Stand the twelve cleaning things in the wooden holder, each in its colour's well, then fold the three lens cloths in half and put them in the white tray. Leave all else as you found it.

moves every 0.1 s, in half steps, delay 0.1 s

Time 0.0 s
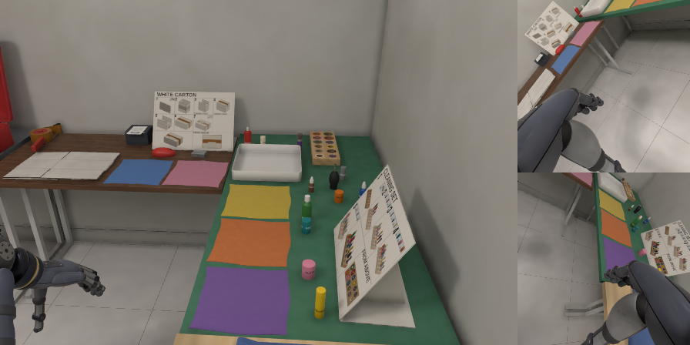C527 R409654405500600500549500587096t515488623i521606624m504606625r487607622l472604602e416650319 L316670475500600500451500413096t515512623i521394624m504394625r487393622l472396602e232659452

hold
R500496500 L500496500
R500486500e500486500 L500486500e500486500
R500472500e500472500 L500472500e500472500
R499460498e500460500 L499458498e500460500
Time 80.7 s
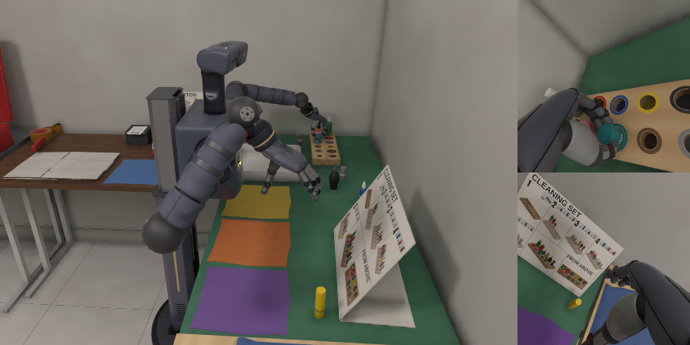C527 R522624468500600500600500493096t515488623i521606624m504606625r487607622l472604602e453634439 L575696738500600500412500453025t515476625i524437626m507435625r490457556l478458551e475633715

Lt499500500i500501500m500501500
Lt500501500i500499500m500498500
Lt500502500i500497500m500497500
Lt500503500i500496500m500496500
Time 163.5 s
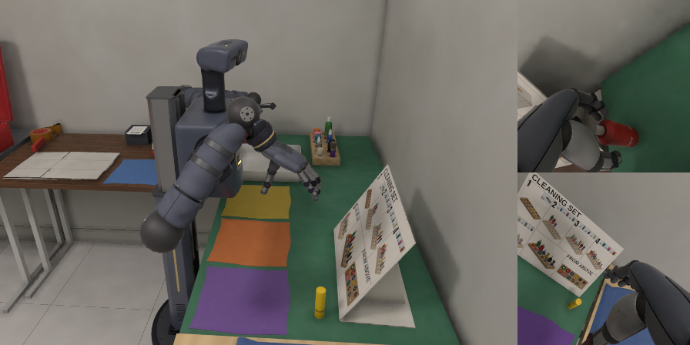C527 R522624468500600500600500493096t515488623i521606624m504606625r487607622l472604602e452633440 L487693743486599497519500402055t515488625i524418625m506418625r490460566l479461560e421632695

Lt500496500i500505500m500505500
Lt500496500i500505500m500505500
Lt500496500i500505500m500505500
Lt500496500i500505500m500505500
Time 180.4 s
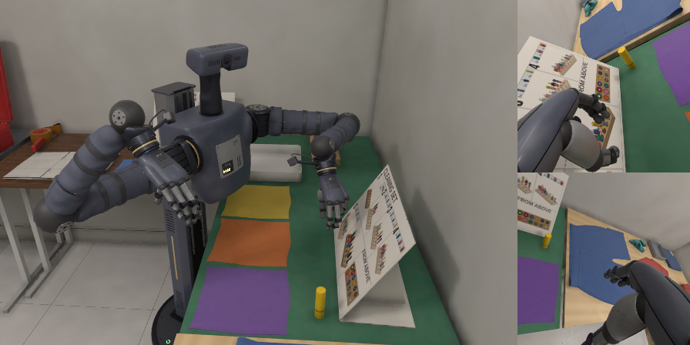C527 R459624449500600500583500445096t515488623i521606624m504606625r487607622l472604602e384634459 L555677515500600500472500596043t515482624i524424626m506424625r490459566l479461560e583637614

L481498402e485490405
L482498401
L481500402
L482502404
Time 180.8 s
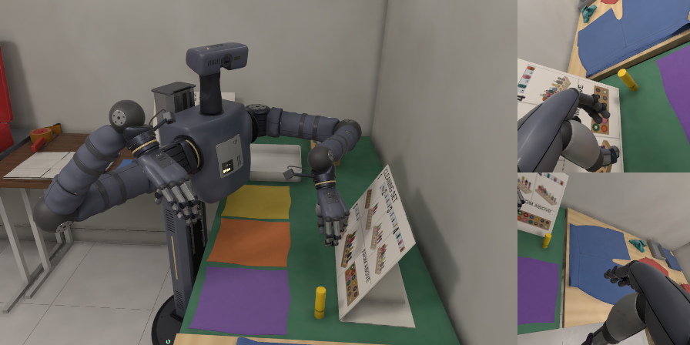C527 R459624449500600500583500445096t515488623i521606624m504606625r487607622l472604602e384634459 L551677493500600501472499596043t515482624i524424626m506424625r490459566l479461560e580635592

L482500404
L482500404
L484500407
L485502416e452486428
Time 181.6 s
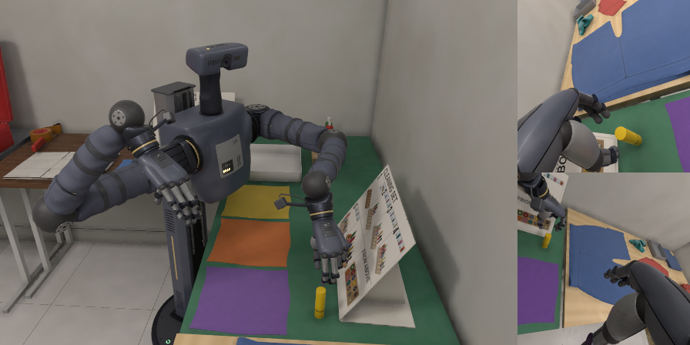C527 R459624449500600500583500445096t515488623i521606624m504606625r487607622l472604602e384634459 L544679458500600501472499596043t515482624i524424626m506424625r490459566l479461560e562632560

L501522494
hold
L501502502
L499500503
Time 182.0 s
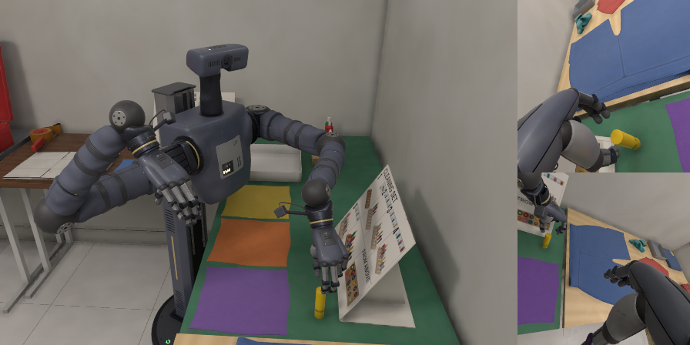C527 R459624449500600500583500445096t515488623i521606624m504606625r487607622l472604602e384634458 L544682457500600500472500596043t515482624i524424626m506424625r490459566l479461560e560634558

hold
L500502500
L501512502
L499524503501502502500
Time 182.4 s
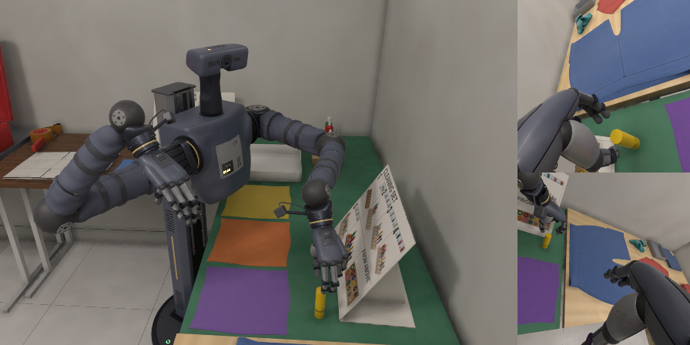C527 R459624449500600500583500445096t515488623i521606624m504606625r487607622l472604602e384634458 L544683457500600500472500596043t515482624i524424626m506424625r490459566l479461560e561635558

L498536504
L499540503500500500500
L501534502
L500524500
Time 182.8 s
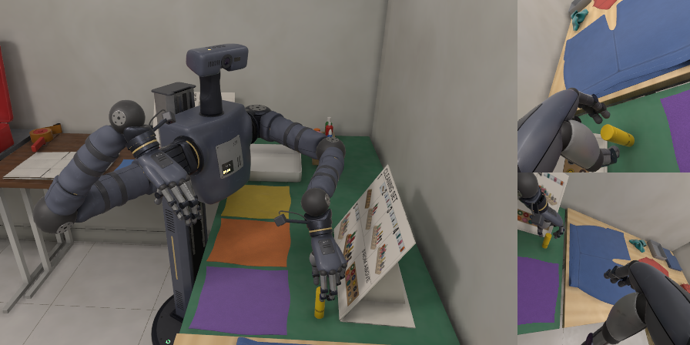C527 R459624449500600500583500445096t515488623i521606624m504606625r487607622l472604602e384634458 L544690457500600500473500596043t515482624i524424626m506424625r490459566l479461560e561639558

L500512500
hold
hold
Lt500496500i500505500m500504500
Lt500495500
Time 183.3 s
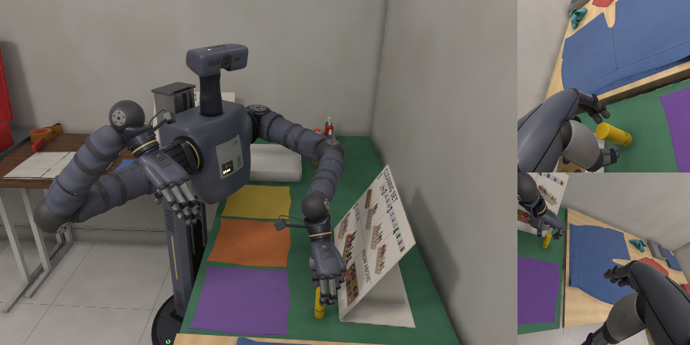C527 R459624449500600500583500445096t515488623i521606624m504606625r487607622l472604602e384634458 L544693457500600500473500596043t515482624i524424626m506424625r490459566l479461560e560641558

Li500506500m500504500
Lt500496500i500506500m500504500
Lt500496500i500506500m500504500
Lt500496500i500506500m500504500
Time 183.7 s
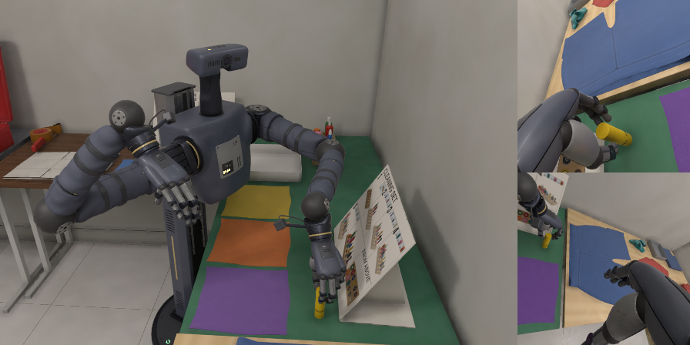C527 R459624449500600500583500445096t515488623i521606624m504606625r487607622l472604602e384634458 L544693457500600500473500596031t515477624i524432626m506430625r490459566l479461560e560640558

Lt500496500i500506500m500504500
Lt500496500i500506500m500504500
Lt500496500i500506500m500504500
Lt500501500i500501499m500504500
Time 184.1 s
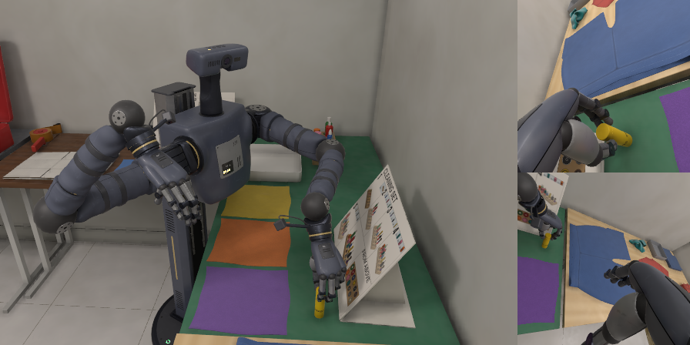C527 R459624449500600500583500445096t515488623i521606624m504606625r487607622l472604602e384634458 L544693457500600500473500596021t515473625i524438626m506435625r490459566l479461560e560640558

Lt500501500m500504500
Lm500505500
Lt500496499i499501500m500499500
Lt501491498i499503500m500501499r500500499l500500499
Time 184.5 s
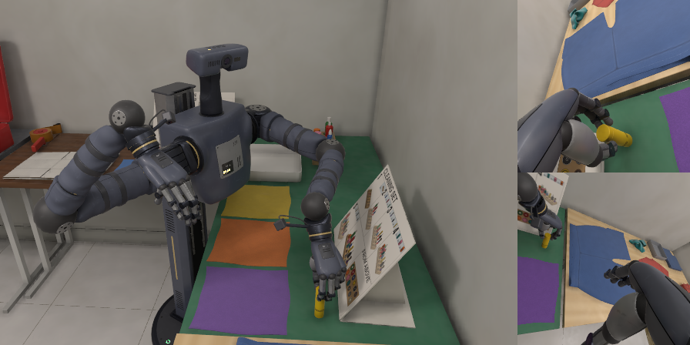C527 R459624449500600500583500445096t515488623i521606624m504606625r487607622l472604602e384634458 L544693457500600500473500596021t515475625i524439625m506439625r490459566l479461560e560640558

Lt501487497i499505499m500503498r500500497l501500497
Lt501491498
Lr500500497l501499497
Lr500500497l501500497
hold
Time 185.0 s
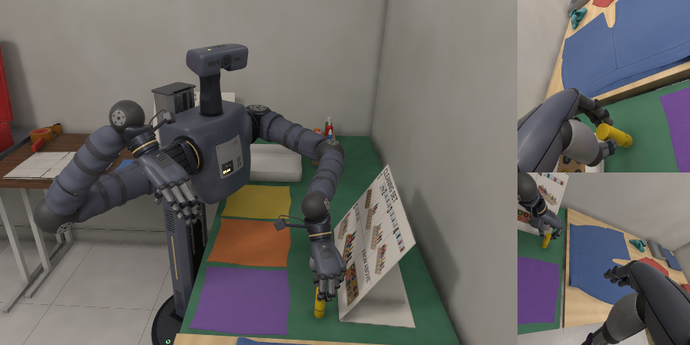C527 R459624449500600500583500445096t515488623i521606624m504606625r487607622l472604602e384634458 L544693457500600500473500596019t515472624i524439625m506438625r490460563l479461557e560640558

Lr500500497l500500498
hold
L500498500r500500497l500499498
L500490500
L500480500
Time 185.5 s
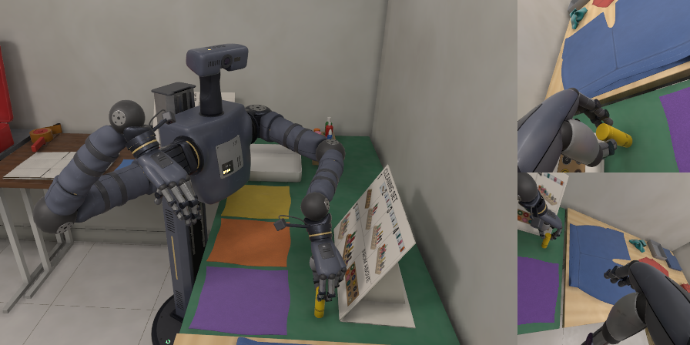C527 R459624449500600500583500445096t515488623i521606624m504606625r487607622l472604602e384634458 L544693457500600500473500596019t515472624i524439625m506438625r491460559l479460554e560640558

L501468502r499499499l500499499
L499456503
L501444509e507466503
L502438518t500493499r500498499l500499499e514460514
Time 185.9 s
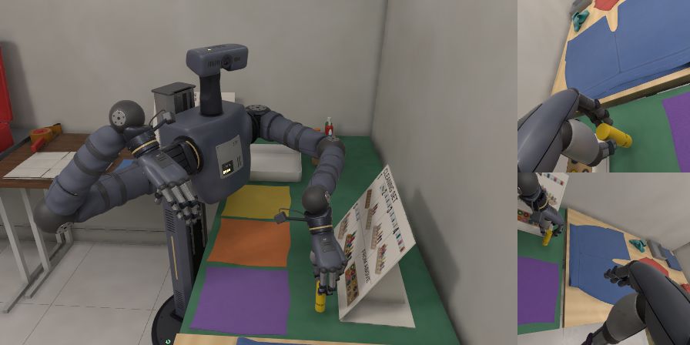C527 R459624449500600500583500445096t515488623i521606624m504606625r487607622l472604602e384634458 L544686458500600500473500596019t515472624i524439625m506438625r490459557l479459552e561637559

L508444540500498500500
L511456563500496500500
L515468577500496500500t501491498
L515478581501496502500t501490497i499505498
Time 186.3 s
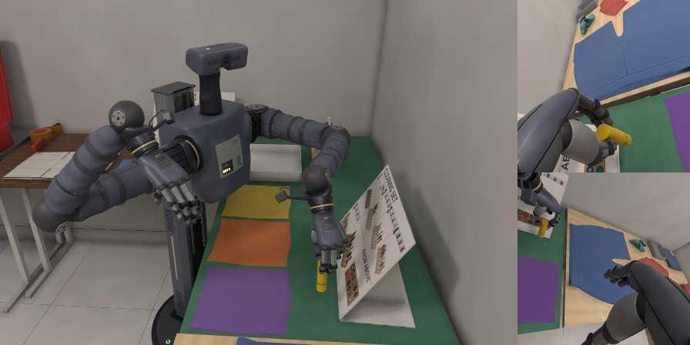C527 R459624449500600500583500445096t515488623i521606624m504606625r487607622l472604602e384634459 L545675466500600500471500596019t514472625i524439625m506438625r490457557l478458551e567630565

L515484584501494502500t501489497i499506498m500505498
L513486585t501489497r500499499e537486569
L513486585500496500500
L515486584502494499500
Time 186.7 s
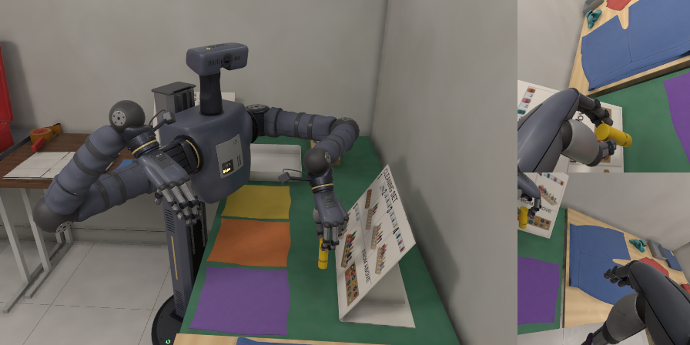C527 R459624449500600500583500445096t515488623i521606624m504606625r487607622l472604602e384634459 L548671483500600500468500595018t514472624i524439625m506438625r490457556l478458551e575628580

L515484584
L514484582501496502500
L512486583501496502500
L515486584501494502500e514490579
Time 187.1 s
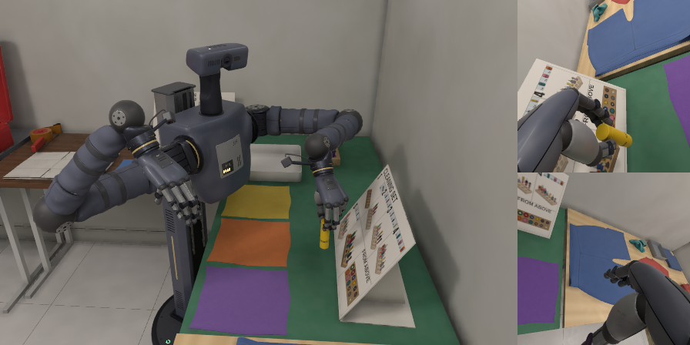C527 R459624449500600500583500445096t515488623i521606624m504606625r487607622l472604602e384634459 L551667501500600499465501594018t514472624i524439625m507438625r490457556l478458551e581627596

L514486582e509486578
L513488578502496499500
L511488567502496499500
L509490557t502491498i499505498
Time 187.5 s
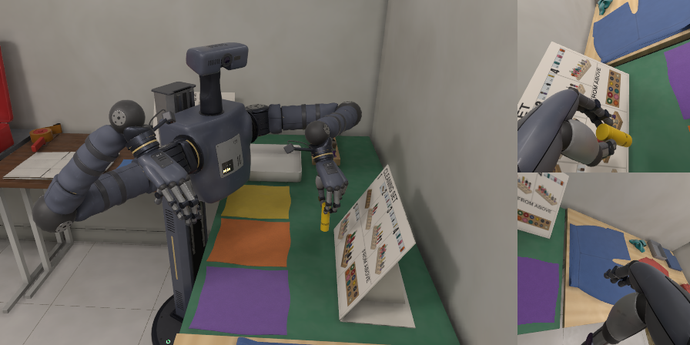C527 R459624449500600500583500445096t515488623i521606624m504606625r487607622l472604602e384634459 L554665519500600499461501592018t514472624i524439625m507438625r490457556l478458551e583625613

L508492545501498502500t502492499i499505499m499504499
L506492534t502493499i499504499
L503496519t501492498m500503499
hold
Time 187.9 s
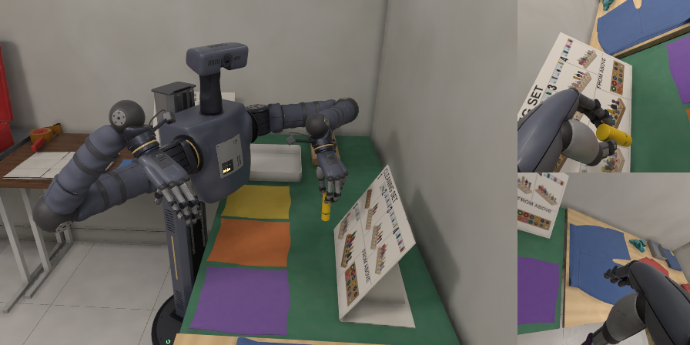C527 R459624449500600500583500445096t515488623i521606624m504606625r487607622l472604602e384634459 L555663529500600500460500591019t515472625i524439625m506438625r490457556l478458551e582625623

hold
hold
hold
B500500507
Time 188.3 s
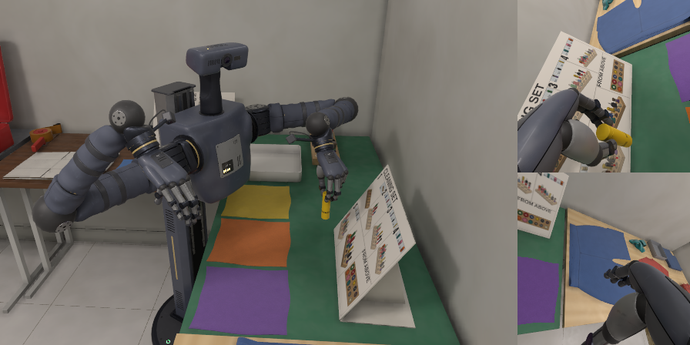C527 R459624449500600500583500445096t515488623i521606624m504606625r487607622l472604602e384634459 L555663530500600500460500592019t515472624i523439625m506438625r490457556l478458551e582625624

B500500518
L501500502500498500500 B500500532
R504500502 B500500545
L502500503 B500500556
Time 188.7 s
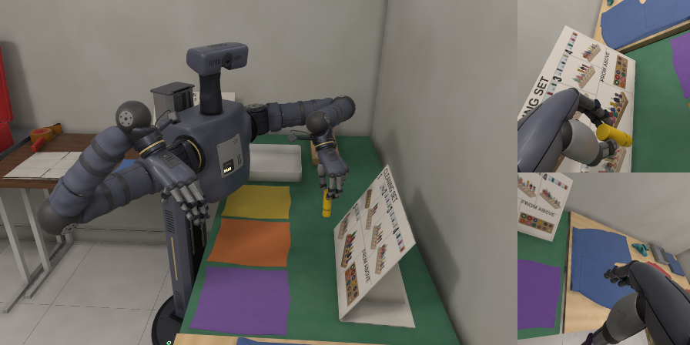C527 R463624449500600500585500447096t515488623i521606624m504606625r487607622l472604602e389634456 L557662533500600500456500590019t515472624i523439625m506438625r490457556l478458551e580625630

B500500564
B500500570
R500498500 B500500574
B500500577
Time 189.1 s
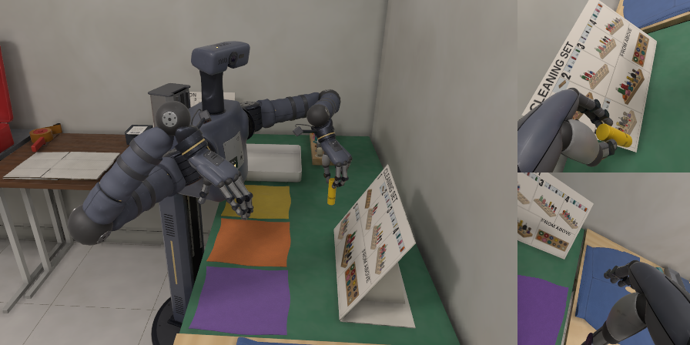C527 R489624454500600500594500465096t515488623i521606624m504606625r487607622l472604602e413634446 L564663555500600500439500579019t515472624i523439625m506438625r490457556l478458551e568625653

R501500502 B500500577
R501500502 B500500574
B500500568
B500500561
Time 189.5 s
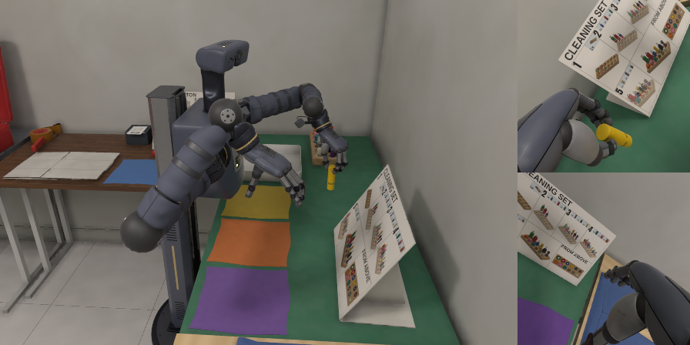C527 R516624465500600500599500488096t515488623i521606624m504606625r487607622l472604602e445634440 L566663580500600500423500563019t515472624i523439625m506438625r490457556l478458551e548625676

B500500551
R499500498 B500500540
B500500528
R496500498 B500500516
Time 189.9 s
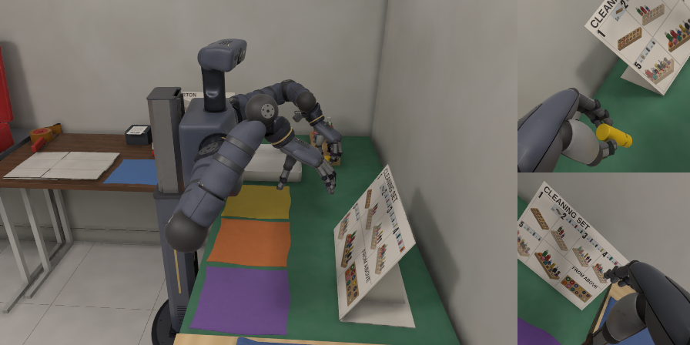C527 R533624476500600500600500503096t515488623i521606624m504606625r487607622l472604602e467634440 L564663598500600500414500550019t515472624i523439625m506438625r490457556l478458551e531625690

L501500497
R498500497 Lt500493498
hold
R500500500
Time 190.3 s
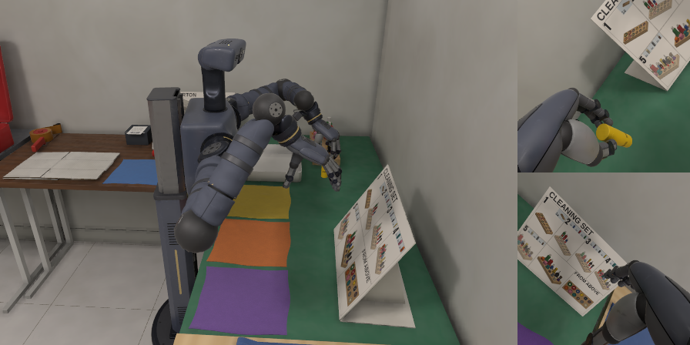C527 R536624478500600500600500506096t515488623i521606624m504606625r487607622l472604602e470634440 L564663601500600500412500548019t515472624i523439625m506438625r490457556l478458551e528625692

hold
hold
hold
L504498514500498500500
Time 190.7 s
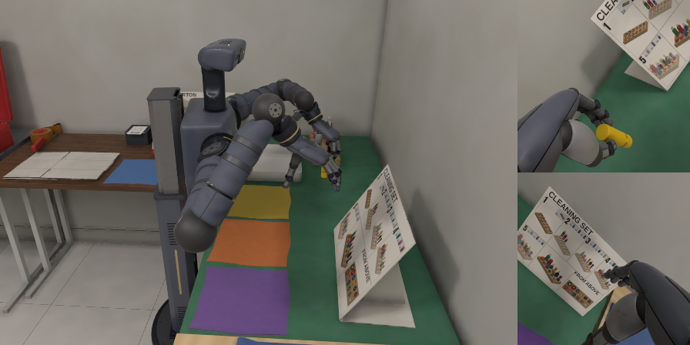C527 R536624478500600500600500506096t515488623i521606624m504606625r487607622l472604602e470634440 L564663600500600500412500548019t515472624i523439625m506438625r490457556l478458551e528625692

L509496532500494500500
L513494549500490500500
L515494559500488500500
L522492572500486500500
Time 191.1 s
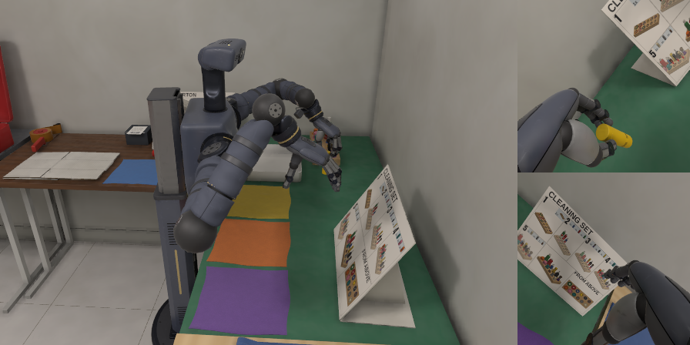C527 R536624478500600500600500506096t515488623i521606624m504606625r487607622l472604602e470634440 L566662608500600500410500543019t515472624i523439625m506438625r490457556l478458551e525625696

L525490582500484500500
L528490592500482500500
L529490598500480500500
L529490598502480499500e445496532
